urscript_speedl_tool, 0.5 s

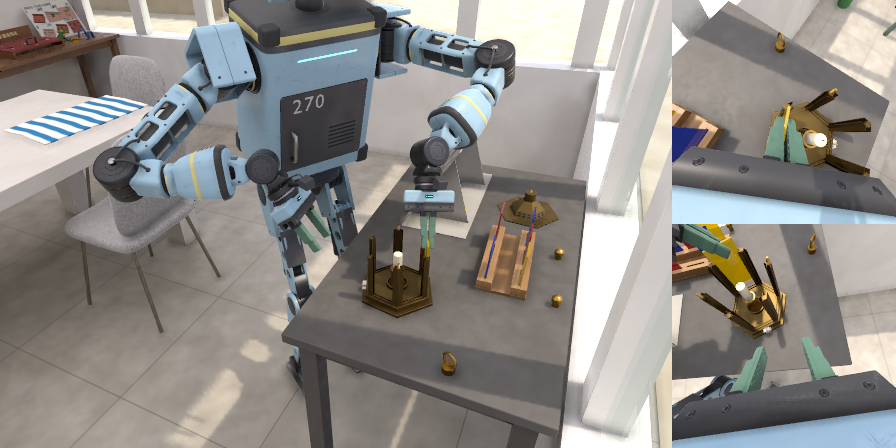R -63 631 898, 55 81 -20, -35 0 -94, 50. L 184 655 900, -6 83 -56, -99 0 10, 3. Base. Camera 806, -2 55 84, 100 4 0

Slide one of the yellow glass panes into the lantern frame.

speedl(in_tool([0.000, 0.000, 0.000, 0.00, 0.00, 0.00]), a=5) # right
rq_move(140) # right
speedl(in_tool([-0.029, 0.000, 0.044, 0.00, 0.00, 0.00]), a=5) # left
rq_move(255) # left
set_base([0.000, 0.000, 0.000])
